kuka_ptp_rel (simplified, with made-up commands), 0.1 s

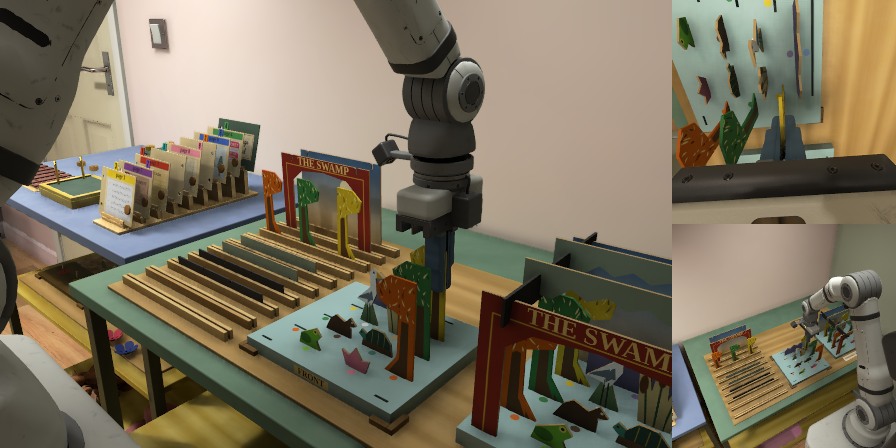R joints 7 30 111 -2 39 -97, 555 -63 109, 1 -2 -100, 100 3 1, 3. Torso joints 475. Base. Camera 21 -421 411, 67 66 -34, 70 -71 -1

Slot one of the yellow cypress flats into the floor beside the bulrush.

PTP_REL {A1 0.01, A2 0.01, A3 -0.03, A4 0.06, A5 0.03, A6 -0.06}
GRIP(15.6)
